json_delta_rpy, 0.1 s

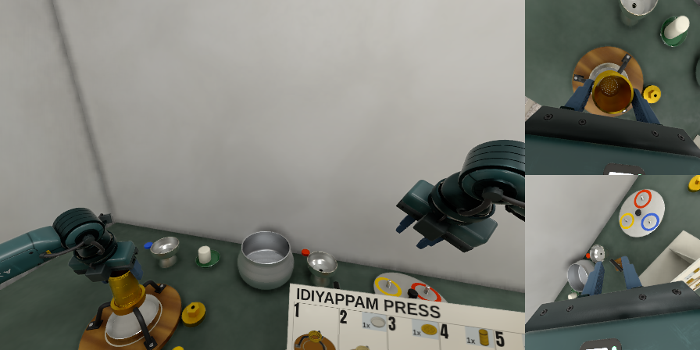R 465 -310 335, 55 -11 -83, -69 -62 -38, 32. L 525 354 171, 36 6 -93, 15 -99 -1, 68. Base. Camera 122 -1 584, 94 -1 -33, -1 -100 0

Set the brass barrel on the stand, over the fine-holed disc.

{"left": {"grip": 0.66}}
